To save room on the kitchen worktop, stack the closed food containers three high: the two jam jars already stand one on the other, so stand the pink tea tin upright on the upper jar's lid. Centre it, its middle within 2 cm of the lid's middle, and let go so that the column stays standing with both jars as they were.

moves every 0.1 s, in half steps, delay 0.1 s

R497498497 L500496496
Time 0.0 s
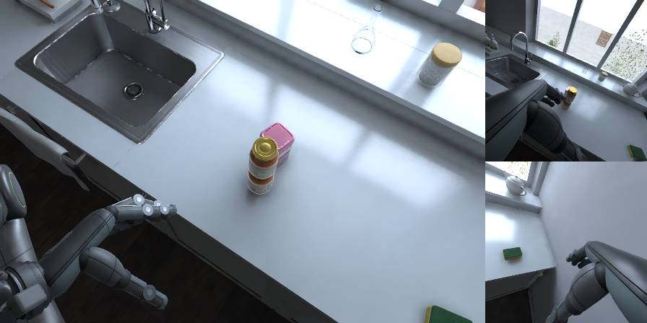C563 R597632192500600500598500521114t518487647i525624648m505625649r485625645l467623622e539641141 L473630280576564496505489401114t518513647i525376648m505376649r485375645l467377622e390645304

L510492496501504498500t500497501i500504501m500504500r500504500l500503501
L529488497500508494500t500495501i500505501m500505500r500505500l500503502
L556478499500516489500i500505501m500505500r500505500
L579468501500522483500t500495500i500504500m500505500r500505500
L597452506502528479500t500494501i500502500m500502500r500504500l500502501e587522541
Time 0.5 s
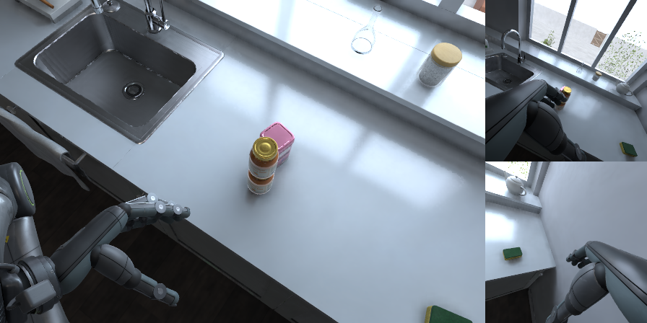C563 R597632192500600500598500521114t518487647i525624648m505625649r485625645l467623622e539641141 L480628280579561491498489401109t518508648i525381650m505380649r485380645l466380624e393645306

L605440511505530476500t500480503i500509502m500505501l500503502e564516528
L598434530506528479500t500499500i500501500m500502500l500501500e526506510
L583434552508522484500t500492501i500504501m500503500l500502501e535512514
L569444577508514490500t500511498i500494499m500500499e556522522
L562462600509508499500t500505499i500497499
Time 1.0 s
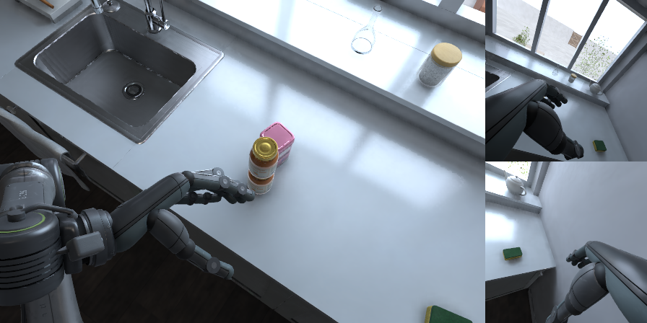C563 R597631192500600500598500521114t518487647i525624648m505625649r485625645l467623622e539641141 L501616286583551476476494403094t518497650i525387650m505385649r485383645l467385626e406649311

L557484613508506507500t500494500i500503500m500502500l500498499
L547504620506504513500t500503499i500498499m500499500
L536520620504502517500t500503499i500498499
L526532620503500520500i500498499
L519542620505500521500
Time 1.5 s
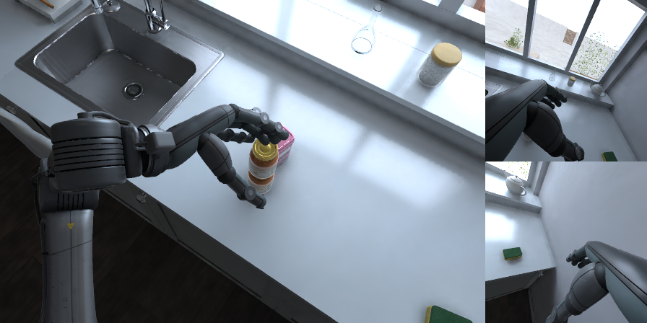C563 R598632192500600500598500521114t518487647i525624648m505625649r485625645l467623622e539641141 L512615309578558474471496404099t518501649i525384649m505385649r485383645l467385626e419654316

L515552620504502523500
L509558618503502520500
L504562615501504520500
L498566613502504518500
L494568612502506516500
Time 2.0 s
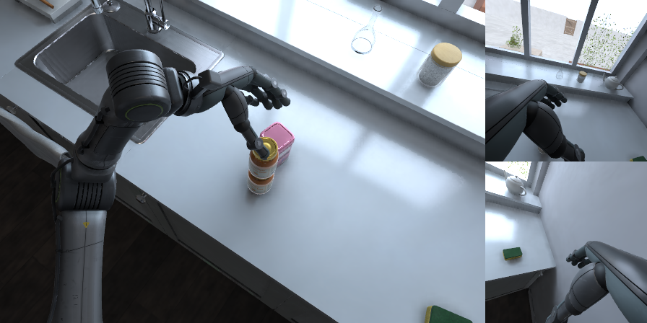C563 R598632192500600500598500521114t518487647i525624648m505625649r485625645l467623622e539641141 L516629339565571472468492405102t518504648i525385649m505384649r485383645l467385626e424659318

L491572610505508515500
L485574608506508513500
L481576607505508509500
L476578604506508507500
L474580599507510505500
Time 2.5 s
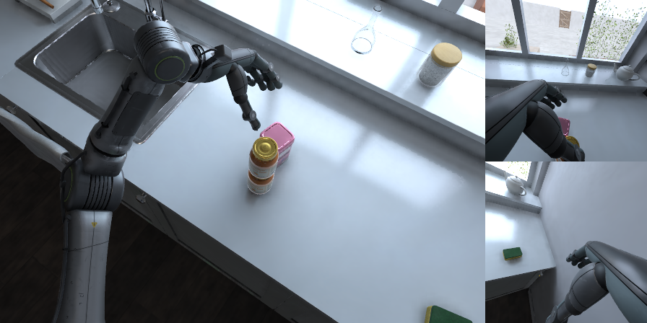C563 R598632192500600500598500521114t518487647i525624648m505625649r485625645l467623622e539641140 L514646363556577469462490408102t518504648i525385649m505384649r485383645l467385626e426664319

L471584596507510505500
L473590590507512503500
L476598583509512499500
L490604569510516497500
L508610550508518497500
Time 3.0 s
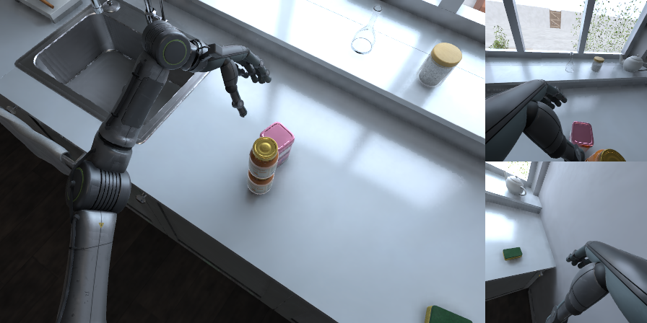C563 R598632192500600500598500521114t518487647i525624648m505625649r485625645l467623622e539641140 L510667384551579467453494412102t518504648i525385649m505384649r485383645l467385626e427669320

L530610527506520496500
L543598506506520496500
L544578492504516495500
L534554485504512495500
L520532487503508497500
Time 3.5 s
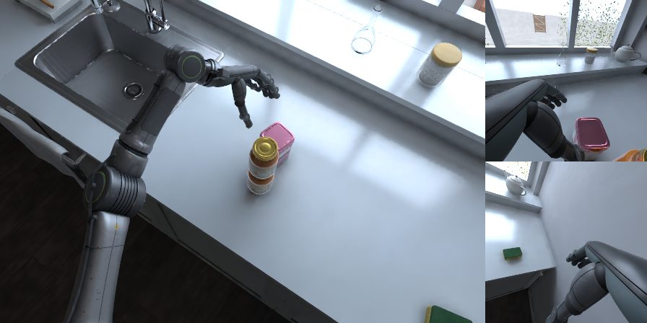C563 R598632192500600500598500521114t518487647i525624648m505625649r485625645l467623622e539641140 L517689389549579463441499420102t518504648i525385649m505384649r485383645l467385626e432679322

L507514492
hold
hold
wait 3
L497496492
L496494490
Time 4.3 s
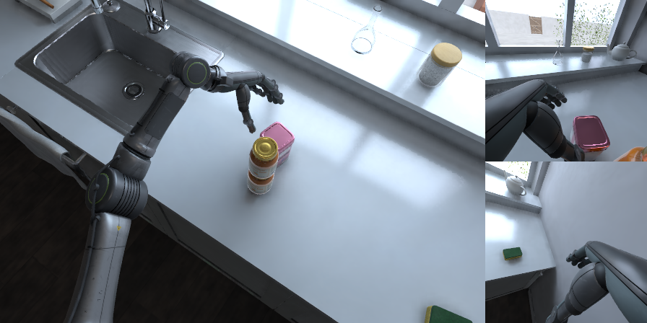C563 R597632192500600500598500521114t518487647i525624648m505625649r485625645l467623622e539641140 L519692388548579462438500421102t518504648i525385649m505384649r485383645l467385626e433682322

hold
hold
hold
hold
L503510488500502500500
L509522482500506500500
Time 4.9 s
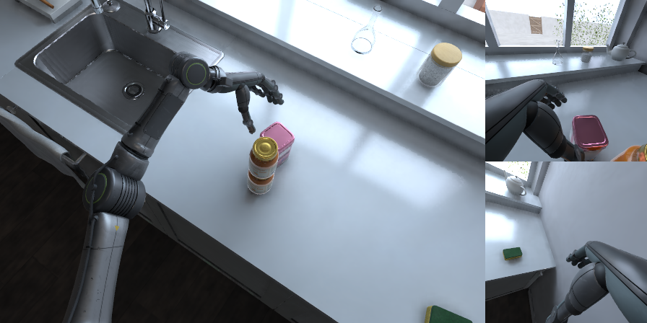C563 R598632192500600500598500521114t518487647i525624648m505625649r485625645l467623622e539641140 L519691387548579462438500421102t518504648i525385649m505384649r485383645l467385626e431682322

L517536474500516500500
L521544469498524499500
L521546468498528499500
L521542469500528500500
L517536472500524500500
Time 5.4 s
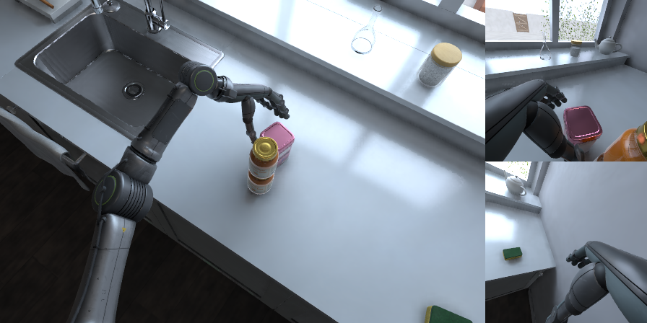C563 R598632192500600500598500521114t518487647i525624648m505625649r485625645l467623622e539641140 L523701382542579455428500431102t518504648i525385649m505384649r485383645l467385626e435687323

L515532474500518500500
L511526478500512500500
L507516483
L502508490
hold
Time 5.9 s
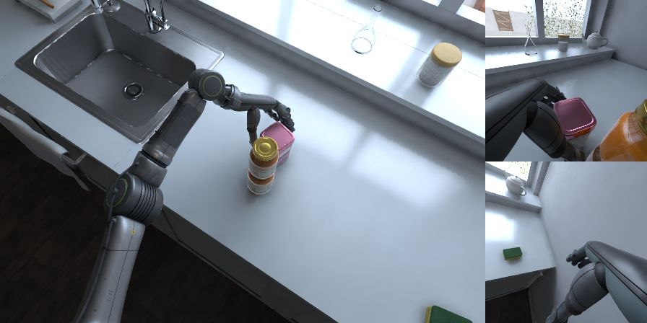C563 R598632192500600500598500521114t518487647i525624648m505625649r485625645l467623622e539641140 L526707378537579451420500440102t518504648i525385649m505384649r485383645l467385626e440691322

L498498495
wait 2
Lt500498500i500502500m500502500r500502500l500502501
Lt500494500i500506500m500506500r500505500l500505502
Lt500491500i500509500m500509500r500508500l500508503
Lt500489500i500510500m500511500r500510500l500509503
Lt500489500i500511500m500511500r500511500l500509502
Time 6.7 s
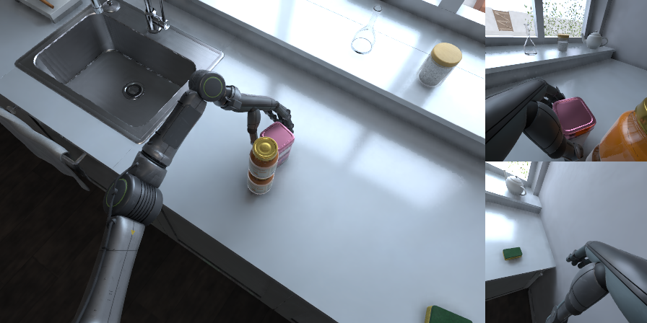C563 R598632192500600500598500521114t518487647i525624648m505625649r485625645l467623622e539641140 L526707377537579451420500440088t518497648i525392649m505391649r485390645l467391629e439691322

Lt500489500i500511500m500511500r500511500l500510501
Lt500489500i500511500m500511500r500511500l500510500
Lt500495500i500503500m500501500r500506500l500502499
Lt501478498i500511499m500503499
Lt503461493i499518498m500507498
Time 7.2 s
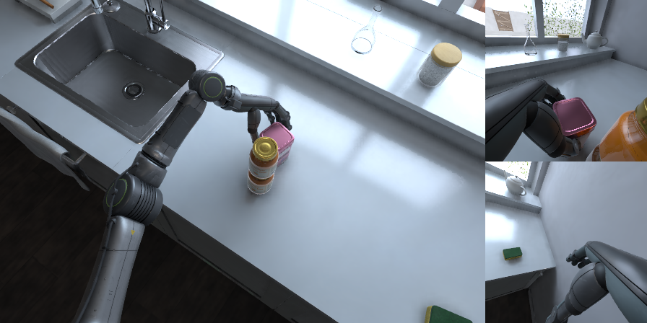C563 R597632192500600500598500521114t518487647i525624648m505625649r485625645l467623622e539641140 L526707377537579451420500440071t518490648i525401649m505401649r485404645l467403630e439691322

Lt503457491i499522497m500510498
L497490497t504457490i499527496m500515498r500506499l500501500
L497482497l500504500
L498466499500498500500i500528496
L497448501501496498500
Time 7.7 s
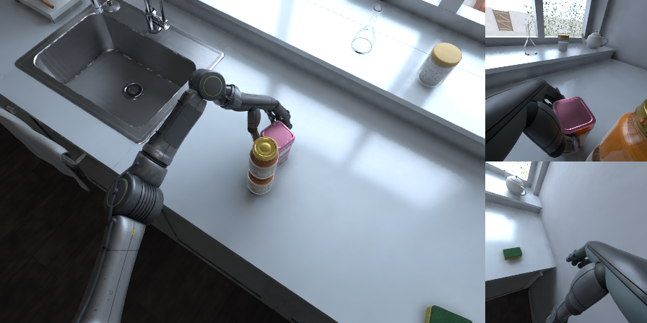C563 R598632192500600500598500521114t518487647i525624648m505625649r485625645l467623622e539641140 L526707378537579451420499440067t518485648i524400649m504401649r485405644l467403630e440691322

L493424506501490498500
L489404511500482500500
L481386514502472501500
L474378516502462501500
L467374513501458498500
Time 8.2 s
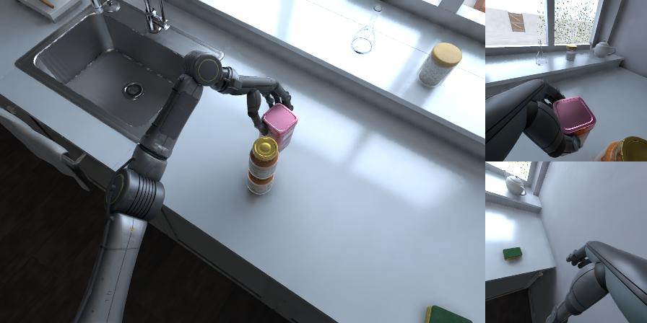C563 R598632192500600500598500521114t518487647i525624648m505625649r485625645l467623622e539641140 L525688381543579456429499430067t519486648i525400649m504401649r485405644l467405630e442682322

L464372509501456498500
L461372502501460498500
L459376495500466500500t502458489r500505500
L460384486500476500500
L464396477
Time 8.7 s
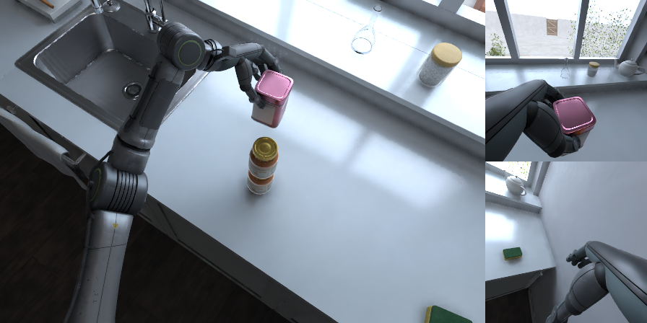C563 R597632192500600500598500521114t518487647i525624648m505625649r485625645l467623622e539641140 L518661384554579471453500412067t519485648i525400649m504401649r485406644l467405630e436671321

L471412465500504500500
L475428454500518500500
L484448442501532498500
L492468434501540498500
L503488428500544500500t501458490r501506499
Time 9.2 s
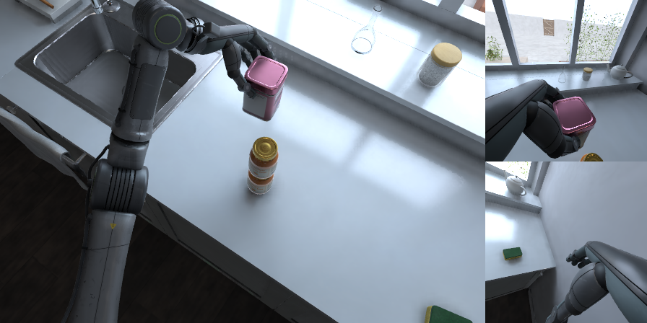C563 R598632192500600500598500521114t518487647i525624648m505625649r485625645l467623622e539641140 L512645377553579468449500414067t519485648i525400649m504401649r485406645l467405630e440662318

L508502426500546500500
L512512425500542500500
L513518430500536500500
L512520442500526500500
L509516454498516499500
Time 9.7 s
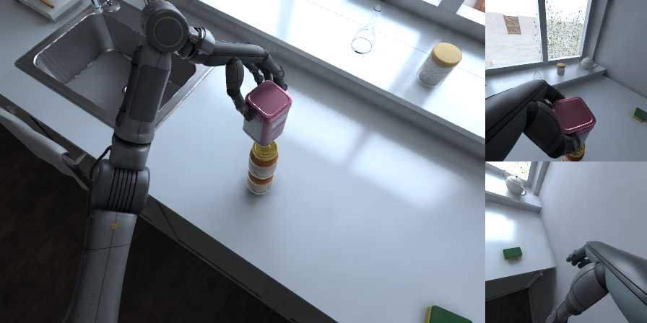C563 R598632192500600500598500521114t518487647i525624648m505625649r485625645l467623622e539641140 L514646360539579453423500436067t518486648i525400649m505401649r485406644l467405630e440663319

L506510468498508499500
L502504479
L499500487
hold
hold
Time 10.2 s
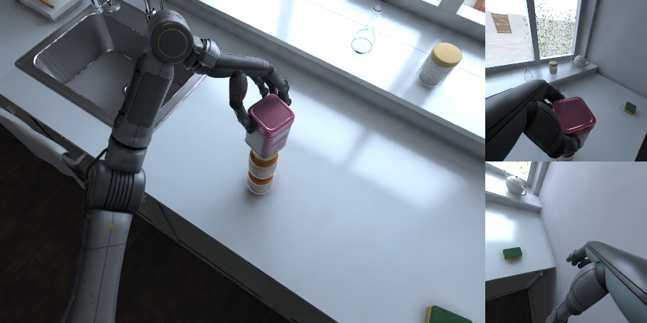C563 R597632192500600500598500521114t518487647i525624648m505625649r485625645l467623622e539641140 L515648354536579450419500441067t518486648i525400649m505401649r485406644l467405630e437666320

hold
L499498497
L500502496
L500506494
L498508495
L498510495
L497510497
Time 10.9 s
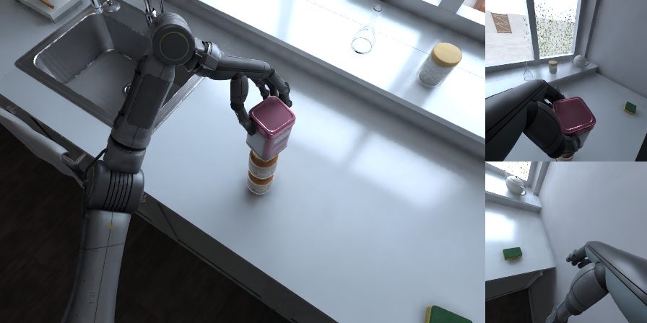C563 R598632192500600500598500521114t518487647i525624648m505625649r485625645l467623622e539641140 L516650354536579450419500441067t518486648i525400649m505401649r485406644l467405630e435667320

L497510497
L495510496
L495510496
L497508497
L497506497
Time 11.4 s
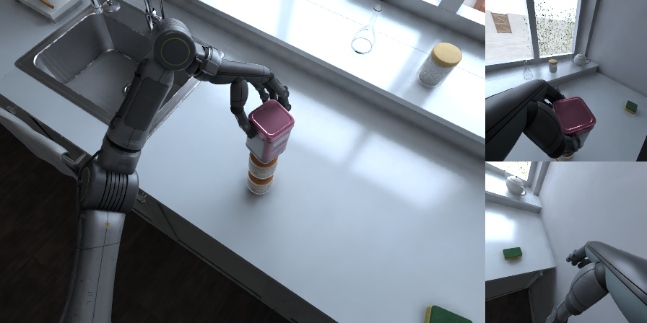C563 R598632192500600500598500521114t518487647i525624648m505625649r485625645l467623622e539641140 L516653354536579450420500441067t518486648i525400649m505401649r485406644l467405630e432668320

L497506497
L498506495
L496506494t500458490m501515497
L497496497
hold
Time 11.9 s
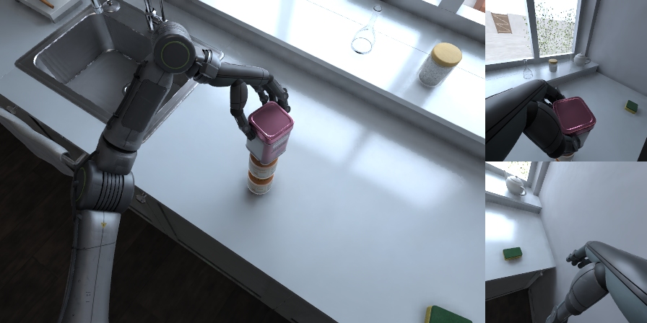C563 R597632192500600500598500521114t518487647i525624648m505625649r485625645l467623622e539641140 L516654354537579450420500441067t518486648i525400649m505401649r485406644l467405630e429668320

hold
hold
L496496494
hold
L496498494t500472495i500518498m500510498r500504500
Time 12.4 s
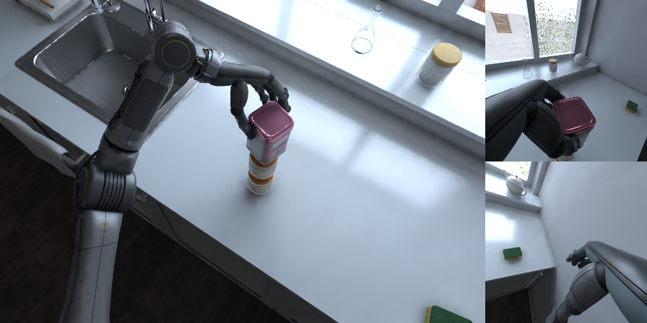C563 R598632192500600500598500521114t518487647i525624648m505625649r485625645l467623622e539641140 L516654354536579450420500441067t517486648i525400649m505401649r485405644l467405630e430668320

Lt500493500i500504500m500502500r500501500
Lt500501500i500499500m500499500r500499500
Ll500499500
Li500499500m500499500r500499500l500498500
Lt501500500i500499500m500499500r500499500
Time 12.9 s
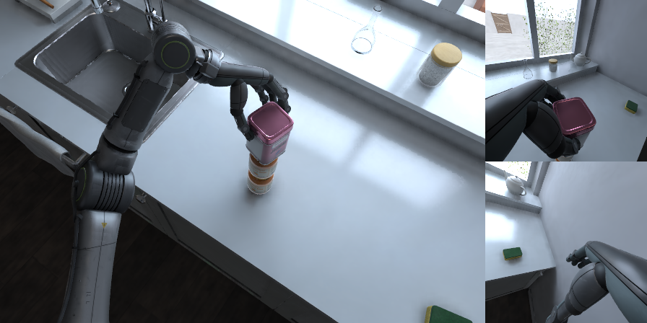C563 R597632192500600500598500521114t518487647i525624648m505625649r485625645l467623622e539641140 L516654354537579450420500441072t517489648i525399649m505399649r485404645l467405630e430668320

Lt501503500i500496500m500496500r500496500l500496500
Lt501507500i500492500m500492500r500491500l500490500
Lt500510500i500490500m500490500r500489500l500487499
Lt500510500i500490500m500490500r500488500l500488498
Lt500509500i500490500m500490500r500489500l500491497
Lt500508500i500491500m500491500r500490500l500492496
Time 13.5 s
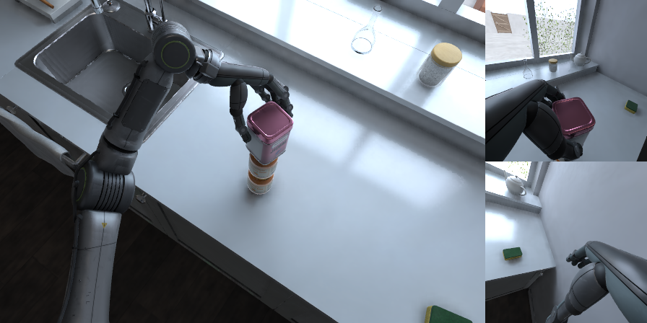C563 R598632192500600500598500521114t518487647i525624648m505625649r485625645l467623622e539641140 L516654354536579450420500441089t518496648i525389649m505390649r485394645l467392629e430668320

Li500495500
Li499500500m500498500
L497496497i500503500m500501500
L495494502i500503500m500502500
L491490507m500502500
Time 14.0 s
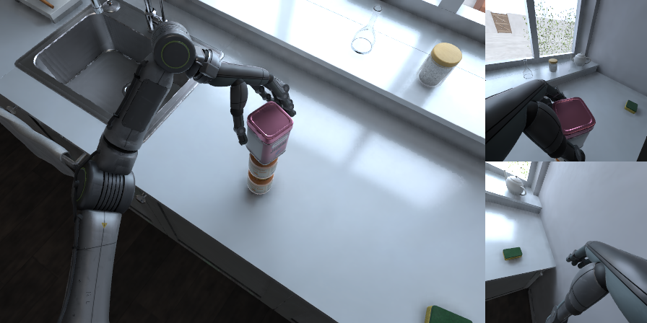C563 R597632192500600500598500521114t518487647i525624648m505625649r485625645l467623622e539641140 L516654354536579450420500441108t518506648i525380649m505380649r485383645l468386627e430668320

L485484511
L477476519500496500500
L468464532500486500500
L460456540500476500500
L457454543502466501500
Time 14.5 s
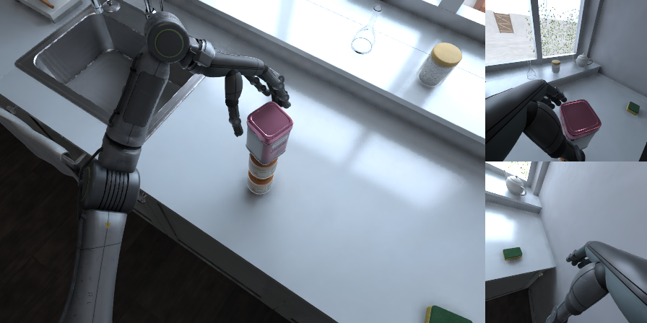C563 R598632192500600500598500521114t518487647i525624648m505625649r485625645l467623622e539641140 L512650359538579451421500438106t518506648i525383649m505382649r485383645l468386627e434666320

L456454541502460501500
L456454541502458501500
L459456540501460498500
L464460537501468498500
L470466531500478500500
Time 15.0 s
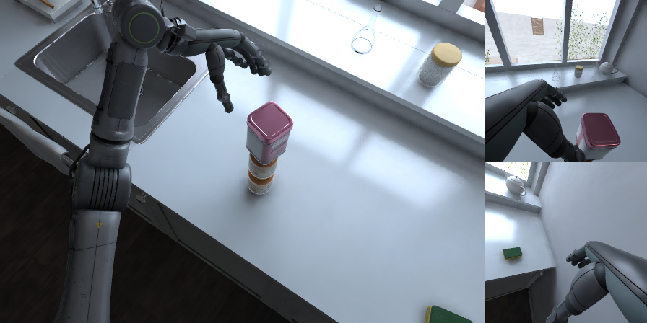C563 R597632192500600500598500521114t518487647i525624648m505625649r485625645l467623622e539641140 L504641370550579464442500419106t518506648i525383649m505382649r485383645l468386627e432661319

L479474522
L487482510502496501500
L493490502
hold
hold
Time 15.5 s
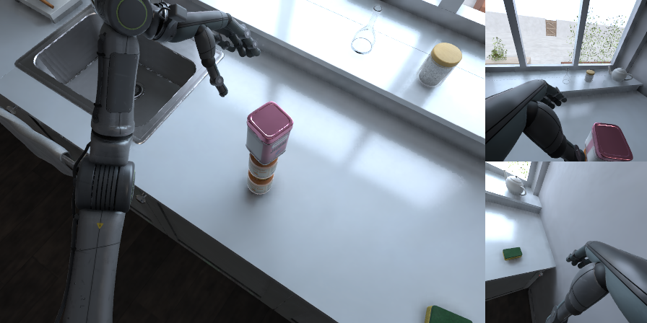C563 R598632192500600500598500521114t518487647i525624648m505625649r485625645l467623622e539641140 L500636375554579469450500413106t518506648i525383649m505382649r485383645l468386627e436657317

hold
hold
hold
hold
hold
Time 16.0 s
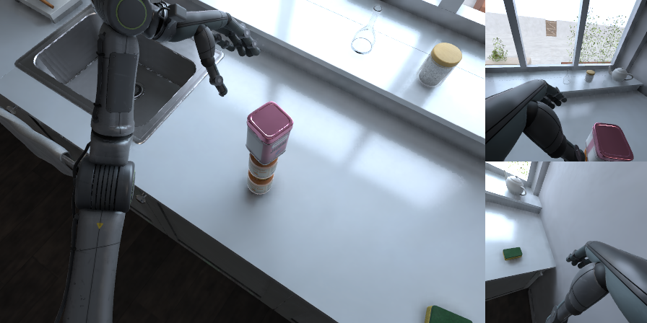C563 R597632192500600500598500521114t518487647i525624648m505625649r485625645l467623622e539641140 L500635376553579469450500413106t518506648i525383649m505382649r485383645l468386627e436657317

hold
hold
hold
hold
hold
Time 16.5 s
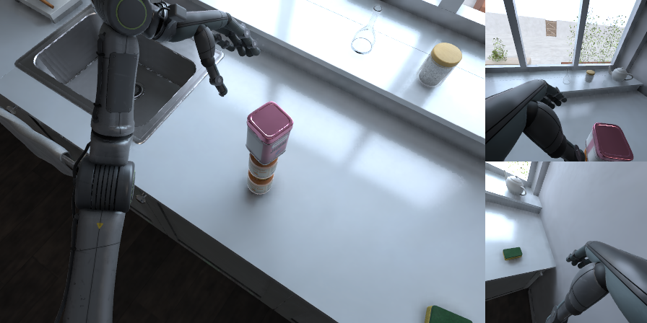C563 R597632192500600500598500521114t518487647i525624648m505625649r485625645l467623622e539641140 L500635376553579469450500413106t518506648i525383649m505382649r485383645l468386627e436657317

done
